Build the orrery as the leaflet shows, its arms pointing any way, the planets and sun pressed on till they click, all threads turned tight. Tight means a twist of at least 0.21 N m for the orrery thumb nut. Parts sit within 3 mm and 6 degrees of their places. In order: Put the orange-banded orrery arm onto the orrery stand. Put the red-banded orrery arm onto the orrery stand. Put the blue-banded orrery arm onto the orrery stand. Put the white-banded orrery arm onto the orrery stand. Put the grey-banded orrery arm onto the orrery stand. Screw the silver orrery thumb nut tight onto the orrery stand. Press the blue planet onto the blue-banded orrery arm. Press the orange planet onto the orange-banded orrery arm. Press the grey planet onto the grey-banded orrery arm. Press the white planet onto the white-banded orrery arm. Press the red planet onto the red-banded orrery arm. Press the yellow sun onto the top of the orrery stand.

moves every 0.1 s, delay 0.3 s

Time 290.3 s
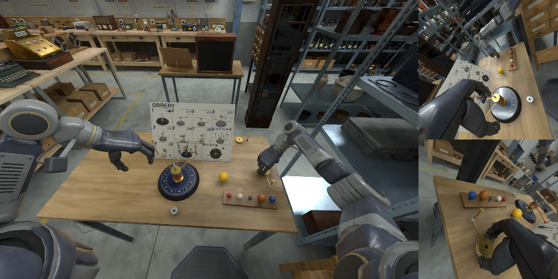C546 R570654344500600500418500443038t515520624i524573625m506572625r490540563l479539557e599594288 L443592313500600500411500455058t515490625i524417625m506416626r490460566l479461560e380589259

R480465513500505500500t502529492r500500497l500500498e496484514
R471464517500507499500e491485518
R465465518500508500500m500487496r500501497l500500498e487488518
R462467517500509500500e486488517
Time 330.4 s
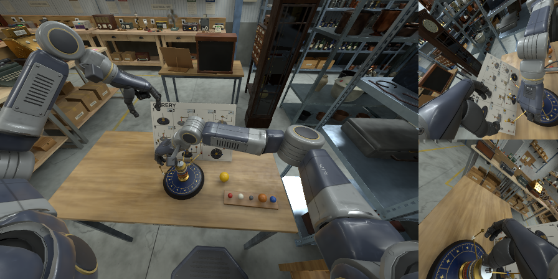C546 R459621332498600499405499531035t509527624i524577625m506578625r490540566l479539559e563572314 L446569354500600500420500440058t515490625i524417625m506416626r490460566l479461560e389562289

R496501499t496475497
R495500502t499480498
R495500505t501486498
R497499508t502492498e490496501
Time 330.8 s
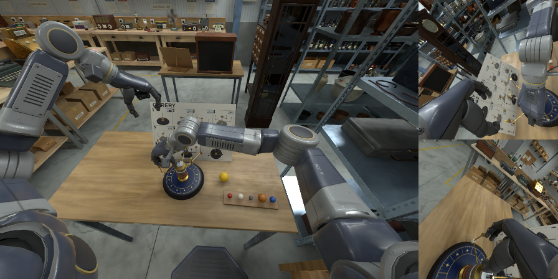C546 R455621331499600500405499531046t504517623i524577625m506578625r490540566l479539559e559571314 L445569353500600500420500440058t515490625i524417625m506416626r490460566l479461560e388563289

R500499511t502497498
R503499512t501500499
R507500510t499502500
R510500505t501502500
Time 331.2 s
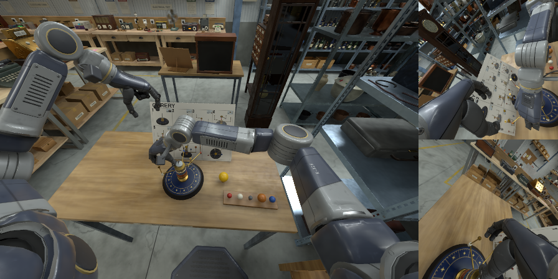C546 R452621334500600500405500532056t509506622i524577625m506578625r490540566l479539559e555571314 L445569353500600500420500440058t515490625i524417625m506416626r490460566l479461560e387563289

R512499500t501502500
R513499496t502501501
R513500492t501498501
R512500488t502496501
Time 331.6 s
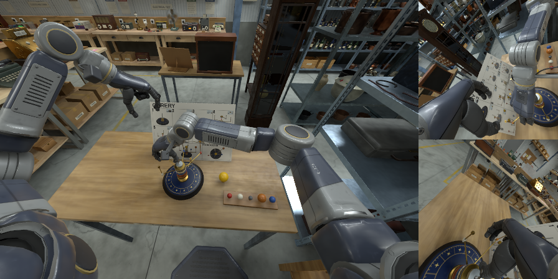C546 R455622338500600500405500532050t511512621i524577625m506578625r490540566l479539559e556571314 L445569353500600500420500439058t515490625i524417625m506416626r490460566l479461560e387563289

R512501484
R510501486t506487502
R507501488t508482503
Rt509478504
